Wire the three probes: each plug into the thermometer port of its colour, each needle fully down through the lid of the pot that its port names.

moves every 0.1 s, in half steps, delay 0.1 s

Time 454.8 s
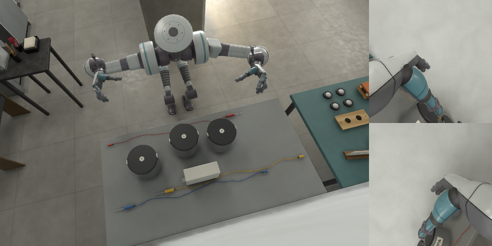C565 R384741421588489453453503412119t521486652i530630654m506630655e302833529 L576749423426504433437532571119t521513652i530370654m506370654e630832559

hold
R500498500 L500498500
R500492502e502500491 L500490502e500494498
R500482502e503498485 L500482502e498488498
R498474502e502488483 L498472502e496478499
R498466502e501478487 L498466502e496470501
R500460502e501470487 L498458502e497460503
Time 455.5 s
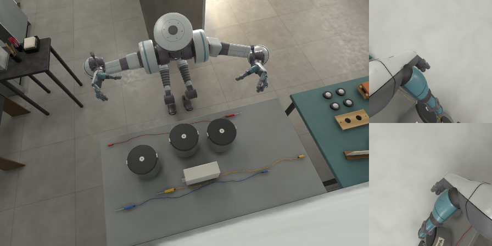C565 R384738421588489453453503412119t521486652i530630654m506630655e302832527 L576745423426504433437532571119t521513652i530370654m506370654e630830559

R500452502e499462488 L500452502e497452503
R500446502498500500500e499456486 L500446500e498446502
R500440500e496450482 L500440500e502440500
R500446500e497454484 L500446500e500446500
R500454500e498458490 L500454500498500500500e498454502
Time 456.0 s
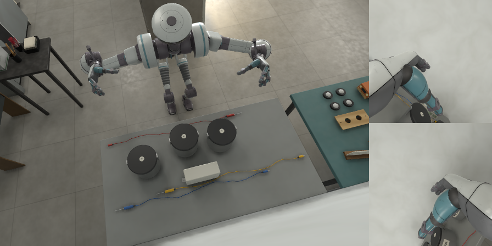C565 R384727422588489454454503411119t521486652i530630654m506630655e302822523 L576734424426504433437532571119t521513652i530370654m506370654e630817559

R500458500e500462492 L500458500e498460502
R500458500e501462494 L500458500e498460500
R500458500e501460494 L500458500e498458500
R500460500e501460496 L500460500e498458500
R500460500e501462494 L500458500e498460500
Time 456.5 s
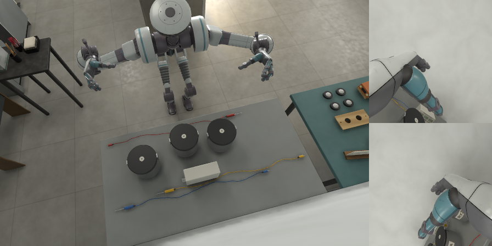C565 R384714422588489454454503411119t521486652i530630654m506630655e302812521 L576721424426503433437533571119t521513652i530370654m506370654e629806559

R500460500e501462494 L502460500e498460498
R500458500e501460494 L502460500e498460498
R500456498e498458492 L500456500e500458498
R500458500e501460494 L500458500e500460498
R500460500e501462494 L500460500e500460498
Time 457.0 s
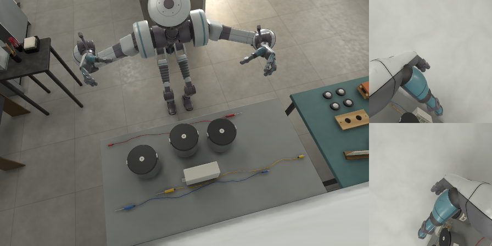C565 R384703421588489454454502411119t521486652i530630654m506630655e302802519 L576711424426503433437533571119t521513652i530370654m506370654e629796559

R500460500e501464494 L500460500e498462498
R500458500e500462492 L500458500e499460496
R500458500e500462492 L500458500e499460496
R500460500e500462492 L500460498e499462496
R500462500e501464494 L500462500e497464497
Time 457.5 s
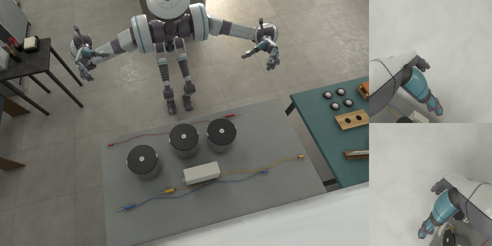C565 R384693421588489454454503411119t521486652i530630654m506630655e302793517 L576700424426503433437533571119t521513652i530370654m506370654e629786559

R500464500e501466494 L500462500e497466497
R500462500e503464493 L500462500e497464497
R500456500e502460491 L500456500e497460497
R500454500e502458491 L500454500e497458497
R500454500e503458493 L500454500e497460497
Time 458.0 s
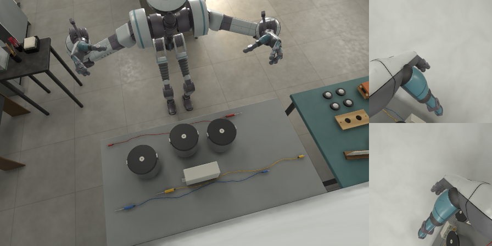C565 R384683421588489454454503411119t521486652i530630654m506630655e302784516 L576690424426503433437533571119t521513652i530370654m506370654e628777558

R500452500e503458493 L500454500e497458497
R500452500e503458493 L500452502e495458497
R500452500e503456493 L500450502e495458495
R500454500e503458493 L500452500e495458495
R500454500e503458493 L500454500e495458495
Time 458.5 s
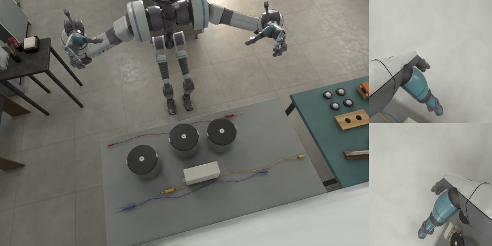C565 R384671421588489454454503411119t521486652i530630654m506630655e303773514 L576678424426503433437533571119t521513652i530370654m506370654e627766557

R500456500e505462493 L500458500e493462495
R500460500e507464494 L500462500e491466496
R500466500e508470498 L500468498e489468498
R502476498e510476500 L500476498e488474501
R502486498e510486498 L502486498502500500500e489484498
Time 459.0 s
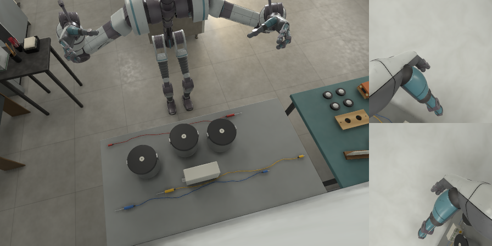C565 R384660421588489454454503411119t521486652i530630654m506630655e304764512 L576668424426503433437533571119t521513652i530370654m506370654e625757556

R501496496502500502500e507494494 L501496496
Re503500493 L501504496
L500498498
R500498500
hold
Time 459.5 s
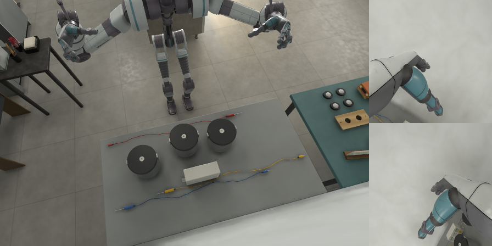C565 R384659420588490454454503411119t521486652i530630654m506630655e306762512 L576667423426504433437532571119t521513652i530370654m506370654e624756556

hold
B501500500
B510501500
B525504500
B541506501
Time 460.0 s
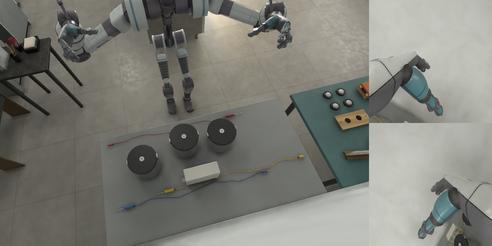C565 R384659420588490454454503411119t521486652i530630654m506630655e306762511 L576666423426504433437532571119t521513652i530370654m506370654e624755555

B549508501
R508504482502500500500 B548508501
B537506501
B520503501
hold
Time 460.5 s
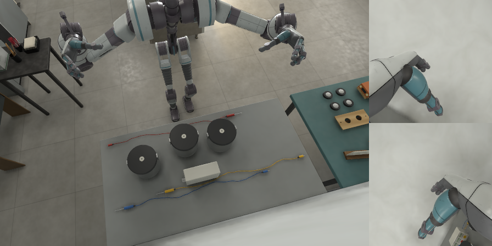C565 R394660397588490454454504411119t521486652i530630654m506630655e314762490 L586668399426504433437531571119t521514652i530370654m506370654e633755535

hold
hold
hold
hold
hold
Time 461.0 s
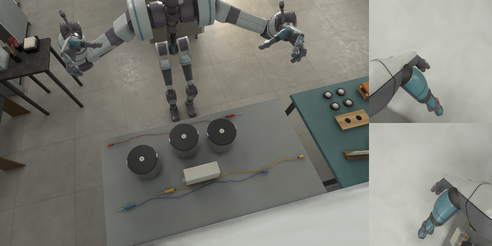C565 R393658400588489454454503411119t521486652i530630654m506630655e314762489 L585666402426504432437532571119t521514652i530370654m506370654e633755535

hold
hold
hold
hold
hold
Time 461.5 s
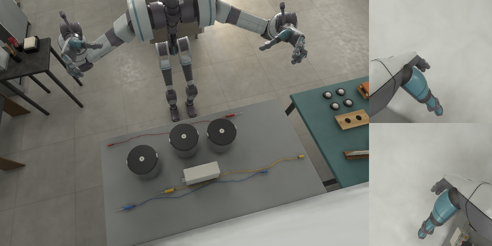C565 R393659399588489454454503411119t521486652i530630654m506630655e315762489 L586666402426504433437532571119t521514652i530370654m506370654e633755534

Li498500500m500515500
Li495500500m500548488
Li493500499m502568459
Li494500499m503554443
Lm503524455
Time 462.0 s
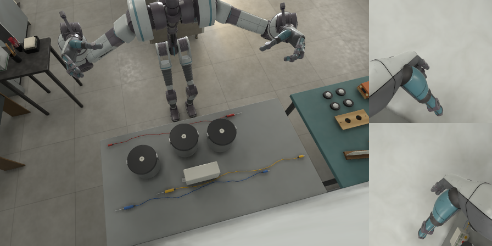C565 R393659398588490454454504411119t521486652i530630654m506630655e315762489 L586666401426504433437532571097t521514652i525371653m506421639e633755534

hold
Lm500501494
hold
hold
hold
hold
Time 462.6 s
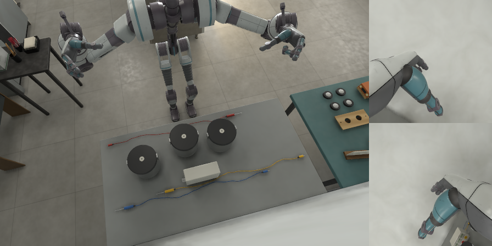C565 R393659398588490454454504411119t521486652i530630654m506630655e315762489 L586666401426504433437532571085t521514652i522371653m508446593e633755534

hold
Ri499500500m500495500
Ri496500500m500471496
Ri494500499m501438475
Ri493500499m502438452
Rm502462449
Rm502486470
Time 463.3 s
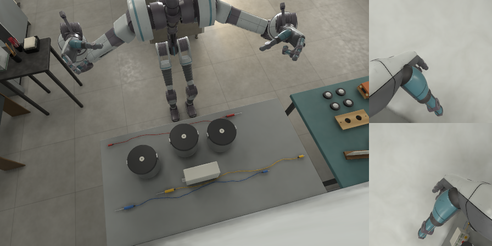C565 R393659398588490454454504411089t521486652i523629653m507562617e315762489 L586666401426504433437532571085t521514652i522371653m508446593e633755534

Rm501496490
Rm500498493
hold
hold
hold
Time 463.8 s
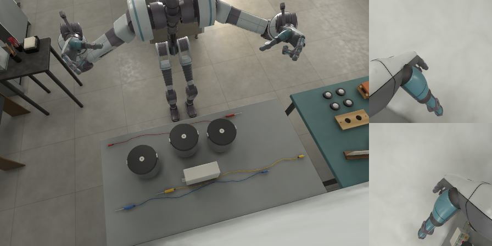C565 R393659398588490454454504411086t521486652i521629653m508555593e315762489 L586666401426504433437532571085t521514652i522371653m508446593e633755534

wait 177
R502502498i500497501 L500502500i500502501
R506514489508494498500t500504501i500489502 L501508496502500498500t500496501i500511502
R513532473516486497500t500507502i500486502 L504516489505500495500t500493502i500514502
R522558448529476492500t500509501i500487501 L505534476508500488500t500491501i500514501
R531582428539468490500t500510500i500489500 L507552466512500481500t500490501i500511500
R538596418546462484500t500511500i500496500 L510572451517500474500t500489500i500510500
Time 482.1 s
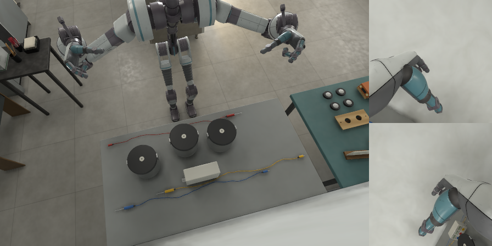C565 R396664394592491461462514408071t522493654i522615655m508554593e314761489 L587670399427509433438533572071t522507654i522385655m508446593e634753535

R539600418547460482500t500510500i500496500 L512580444520500471500t500490499i500510494
R539602424548462475500t500510500i500496500 L513590438522500469500t500491500i501510489
R540600430549466471500t500508500i501489500m500500499 L515590437522498469500t500492499i502509484
R539598436550472467500t500499500i500499500m501500500 L515592437523498466500t500491495i502509486
R536592441549478463500t499500500i500501500 L513590438523498466500t501489488i502509492
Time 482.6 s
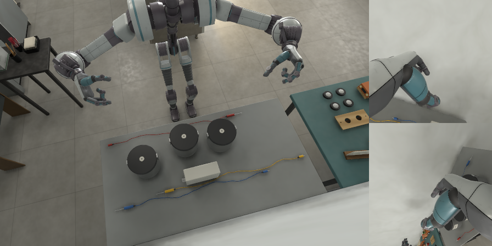C565 R406688376598483488499553415050t522509653i522605655m508555593e313756485 L590691386432537436447535577046t522491653i523404643m508446593e637745533

R535588445548484459500t499501500i499503500m500500501 L513590436523500466500t502489482i502509497
R536586447548490457500t500502500 L512590434522500469500t502491485
R534582450548496455500 L512590434522498469500t501491492i501505500
R535576452549502454500 L511590436521498467500t500491497i500505500
R536572457550506456500 L511590436521498467500t500492499
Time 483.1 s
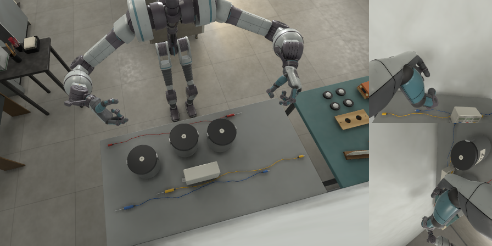C565 R414706363590456491531576442050t521509653i521606655m508554593e319764479 L593713372445563445455533583025t524476635i526415635m508446593e634746519

R539568461550510458500 L511590436521498467500t500494500
R541568464550512458500e515524503 L511592436521498467500t500498500
R544566468550514458500e506512501 L510592434521498467500t500499500
R547564471553514460500e499496496 L510592434521498467500t500501500
R550562477553514462500 L508596435521498467500t501498499i501504499m500500498
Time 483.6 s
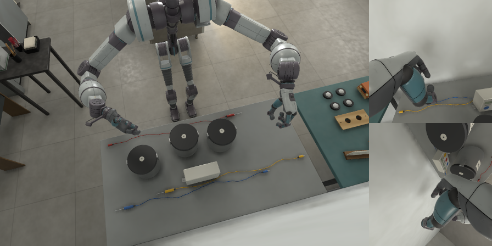C565 R424724350564435459561575475050t521509654i521606655m508554593e325773478 L598739355469587461464528589013t524466633i526419635m508446593e629748502

R555552482553516462500 L508592435521498467500t500499500i500500501m500500499
R559552487552516464500 L507594439521498467500t500498499i500502499
R552540493545512472500 L507580447518498471500t500499500i500498500m500500501
R542530495538508477500 L507564458513500477500
R536522498533508481500 L505554466510500481500
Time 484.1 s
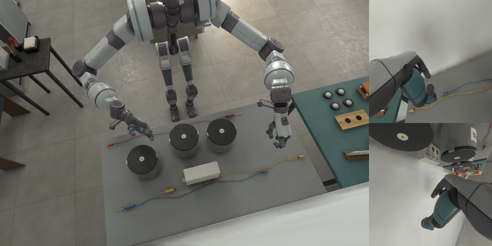C565 R436739344537444426582558497050t521509654i521606655m508555593e321763471 L601763340494597478470519594010t524464633i526421635m509446592e620750484

R535522501531508483500 L503554469510500481500
R537522500531508483500e498434451 L505556466512498481500e475498460
R538524498533508483500e509464457 L505558464512498481500
R542526497535508482500e518486459 L505560464512498481500
R551524499540510479500e526492451 L504572460513500477500
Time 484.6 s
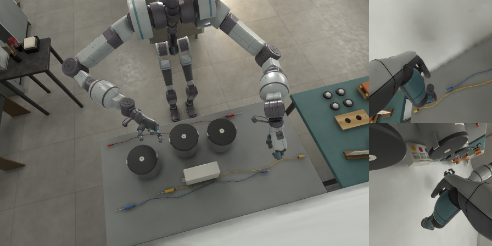C565 R444744343524459412590544504050t521509654i521606655m508555593e320747459 L603776333509599488473514595011t524464633i526420635m509446593e613750473

R564528503548512475500 L504588454517500474500
R572532501556516474500 L504602452517500474500
R571532499560518475500 L506600452514500479500
R569532497560520477500 L506592462507500486500
R565532496561520481500 L506580472502500491500
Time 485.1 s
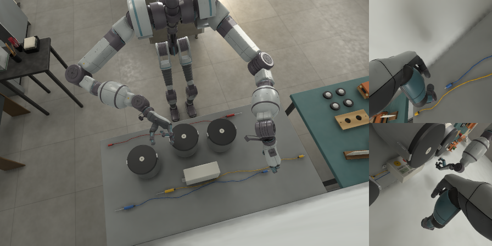C565 R460754342507499400598520506050t521509654i521606655m508555593e330746444 L605799321529596502475505597011t524464633i526420635m509446593e600752459

R558528492562522484500 L504554483
R551526489563522486500 L502534491500500498500
R542528485563522490500 L501516496
R535530480564522492500
R528526478564522494500
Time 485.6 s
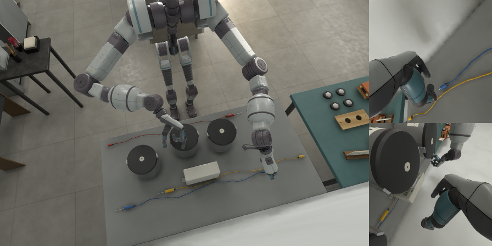C565 R473764340492550413600506494050t521509654i521606655m508555593e346746427 L607811317533594504475505597011t524464633i526420635m508446593e593756454

R522524477564522494500
R516520478564518494500e562476454
R510520479564516494500
R506514480566512492500
R505514485567510490500
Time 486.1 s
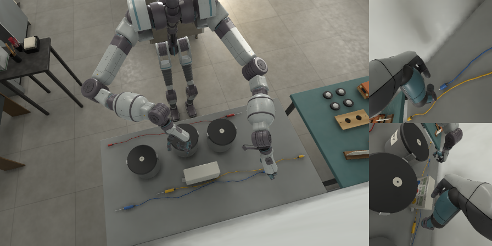C565 R478771336484585450598508483050t521509654i521606655m508555593e363741414 L607812317533594504475505597011t524464633i526420635m509446593e593755454

R501510485564506484500
R499508486563504480500
R495510487561504479500
R497512488559502479500
R498514490545500482500
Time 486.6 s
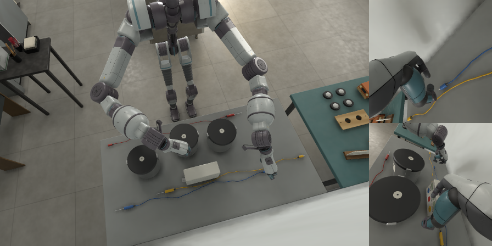C565 R479775335496599509598505482050t521509654i521606655m508555593e376742408 L606812317533594504475505597011t524464633i526420635m508446593e593755454

R499516494532500487500 L500500500
R500510498517500492500
hold
hold
hold
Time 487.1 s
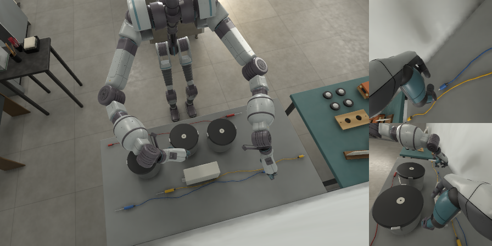C565 R479778335506594534598499483050t521509654i521606655m508555593e384746406 L606812317533594504475505597011t524464633i526420635m509446593e593755454

hold
R500510500
R501522504
R500544508e491516506
R500558510
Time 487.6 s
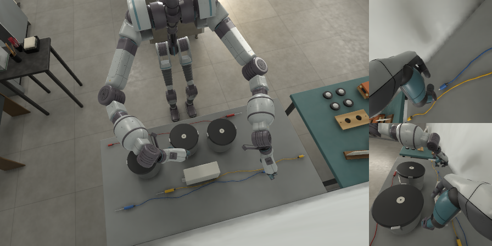C565 R479779335506594534598500483050t521509654i521606655m508555593e384747407 L606812317533594504475505597011t524464633i526420635m508446593e593755454

R501570512
R503570512
R502566510
R502564508
R501556506
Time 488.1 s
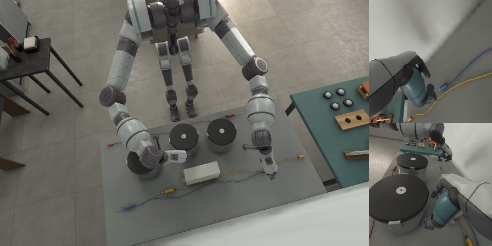C565 R479795337506594534598500482050t521509654i521606655m508555593e383754409 L606811317533594504475505597011t524464633i526420635m509446593e593756454

R501550504
R501542504e501510506
R502538508
R501530512
R501522516
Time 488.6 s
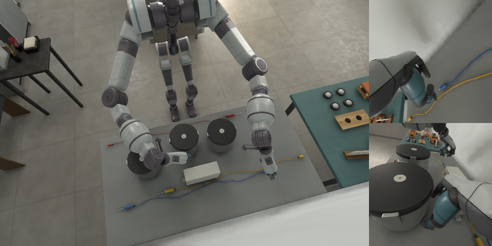C565 R480807339506594534598500483050t521509654i521606655m508555593e384758411 L606811317533594504475505597011t524464633i526420635m508446593e593755454

R502510518
R504502518
R504502518
R504500518
R504500520i501500500
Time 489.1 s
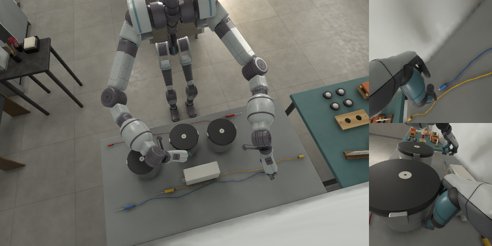C565 R480810343506594533598500482050t521509654i520606655m508555593e381760413 L606811317533594504475505597011t524464633i526420635m508446593e593755454

R505500522t501503500i502496500m500500499
R506500527t502509500i502489500m500500496
R507500531t503515500i503482500
R508500535i503483500m500500496
R510502539t504510500i503486500m500500496
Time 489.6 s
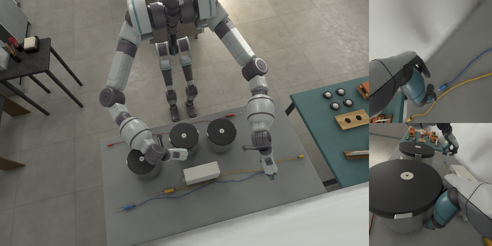C565 R480810345507594533598500481050t518511653i520607654m508555591e378761415 L606812316533594504475505597011t524464633i526420635m509446593e593755454

R511502543t505507500i503488500m500500496
R510502547t506505500i503488500m500500496
R510502547i502488501m500500496
R510502547t508502501i502488501m500500496
R508502545i503487501m500500496
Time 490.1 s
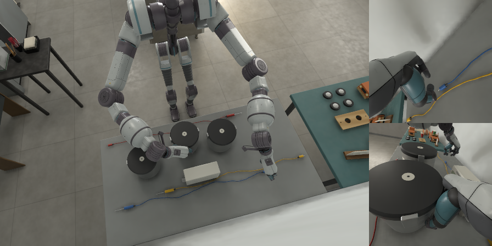C565 R481810348506594533598500480048t513515652i519611654m508555584e376762416 L606812316533594504475505597011t524464633i526420635m508446593e593756454

R507502541t510506501i503482501m500501497
Rt510512500i504476500
Rt510513500i504474500
hold
R503502524i504475500
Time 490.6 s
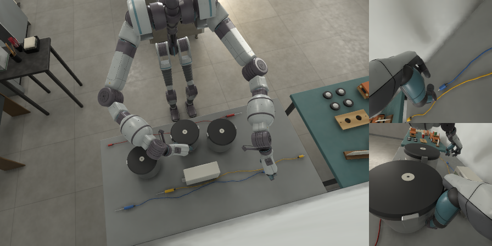C565 R482810352507594534598500480048t512516652i519612654m508556579e375763417 L606812316533594504475505597011t524464633i526420635m508446593e593756454

R503502522500496500500
hold
Rt509512500i503477500m500500499
R504502518 Lt500497500i500503500
R502502520t508511500i503479500 Lt500495499i500505499m500500499
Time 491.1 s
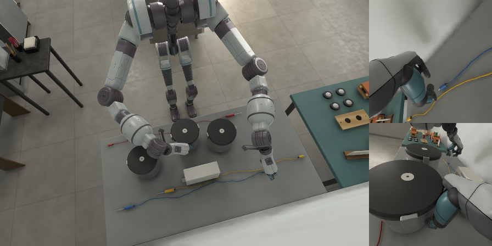C565 R482810353506594533598500481048t513515652i519610654m508556579e374763417 L606812317533594504475505597011t524464633i526420635m508446593e593755454

R503502524 L500504502t500500501i500501500m500499500
R504502526t508511500i503481500 L500518502500502500500t500500499i500502500m500500499
R505502522t508510500 L500536502t501492497i502509497m500500497e497508503
R503500512i503482500e500496498 L501554504498504500500t500500501i500500501m500500501
R500500500 L501562504498504500500t499501501
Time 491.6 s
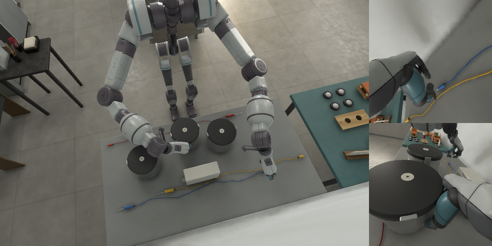C565 R482810355507594533598500481049t514513652i519609654m508556579e373763418 L606816316533594504476505597004t525460632i527425634m509446591e592756454

R497498484t507510500i503484500 L501558504498504500500t499504502i499495502m500500502
R496498474t505507500i502488500 L500548502
R495496466t502502500i501496500 L500536500
R495498468t502498500 L500528500
R494498475t501491501i499510500m500499510 L500520500
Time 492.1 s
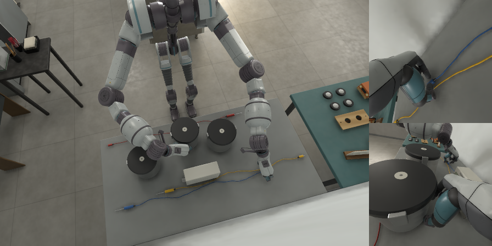C565 R482810351506594534598500482036t520519653i522596655m508556579e377762416 L607828317533594502478506597007t524461633i527423636m509445593e589761455

R497500486i500508500 L500512500
Ri500505500m500500508
Rm500500507 Lt501500501
Rm500500505
hold
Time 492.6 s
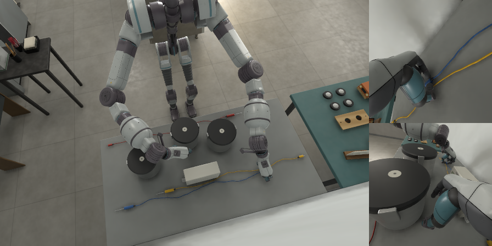C565 R481809347506594534598500482049t521511654i521606655m508555589e379761415 L606830317533595502478506597007t523461632i527423635m509445593e588761454

Lt502500501
hold
R501502496 Lt502500502i499499500
hold
R501502496 Lt502500502
hold
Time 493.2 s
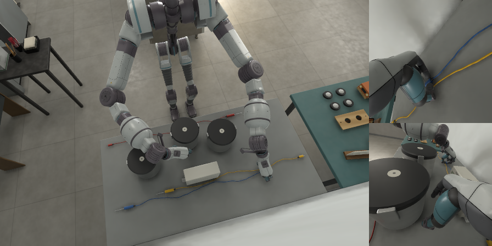C565 R481810347506594534598500482050t521510654i521606655m508555593e379761415 L606830317533595502478506597007t523461633i526422635m509445593e588761454

Li500501500
hold
Ri500498500 Lt501499501i500502500
Rt500502498i500495494 Lt501496500i501505500
Rt501506493i501492489 Lt501501500
Rt502510484i502492484 Li501505500
Rt503510482i503492487 Li500505500
Rt502508487i502491492 Li500505500
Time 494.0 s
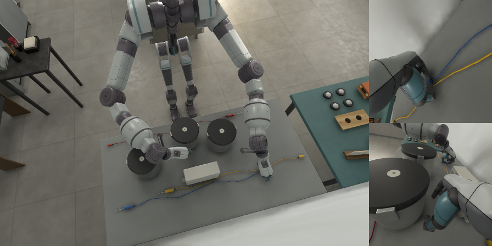C565 R481809347506594534598500482034t523520642i523595640m508555593e379761415 L607830317533595502478506597004t523461632i527428635m509446593e588761454

Rt501508494i502490497 Li501504500
Rt500509498i501494499 Li501504500
Rt500508500i501495500 Lt501497500i500502499
Ri501496500 Lt501492498i500506497m500500497
Rt500501500i500497500 Lt502487496i502510495m500501496
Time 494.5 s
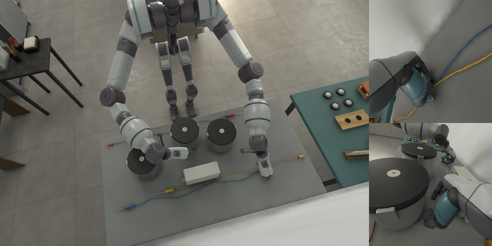C565 R481810347506594534598500482016t524532633i526583635m508555593e379761415 L607830317533595502478506597001t523461632i528432635m509446593e588761454

Rt500501500i500498500 Lt502487495i502511494m500501496
Rt500502500 Lt502487495m500500496
Rt500500499i500498500 Lm500500496
R502500498t500504498i501495498m500500497 Lt503487495m500500496
R502492498t499500500i500499500m500499500 L502506500m500500496
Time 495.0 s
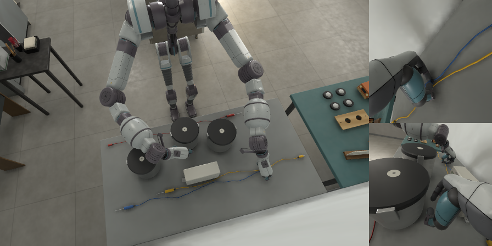C565 R481809347506594534598500482012t524535633i526580635m508555593e379761415 L606830317533595502478506597000t523459632i527432635m509446586e588762454

R502482498t500501501i500502501m500500501 L502500500
R501462496 L502488500m500500496
R501444494 L500472500
R498422492e495464485 L494454501502504500500t502490496i502509495m500499497
R497412495e492458483 L485448505504508499500t502494498i501506497m500499498
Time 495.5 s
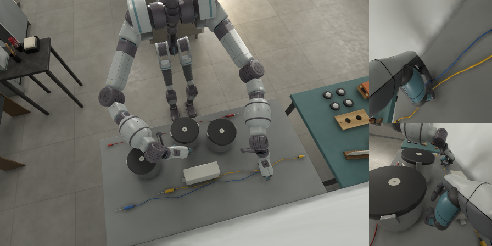C565 R481801345506594534598500482011t524536633i526581636m508555593e378759414 L607827317533594502478506597000t523459633i527432636m509446580e589761455

R491404496500502500500e485456487 L473450508505516497500m500498498
R480408500498506502500 L461456508507524496500m500499499
R456422503495512505500 L449462509511532494500
R433440510491518508500 L443466512513536493500t501492497i501507496
R407464516488524509500 L437468514515540493500t502491497i502508496e515478501
